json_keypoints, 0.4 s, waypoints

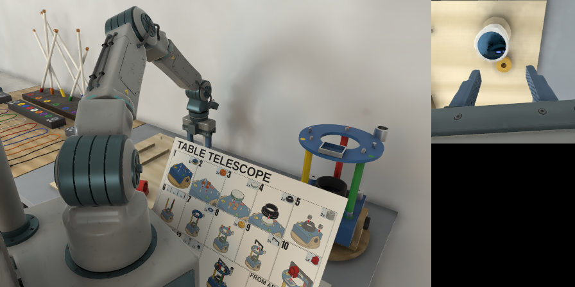R 533 370 62, 0 0 -100, 32 -95 0, 62. Base. Camera -87 -481 619, 56 69 -45, 78 -63 1
{"arm": {"points": [533.0, 369.9, 182.2, 519.4, 408.7, 62.2, 546.0, 330.7, 62.2]}, "base": [0.0, 0.0, 0.000]}

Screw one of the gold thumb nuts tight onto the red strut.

{"arm": {"points": [533.8, 368.7, 161.1, 523.4, 398.5, 41.1, 543.8, 338.5, 41.2]}}
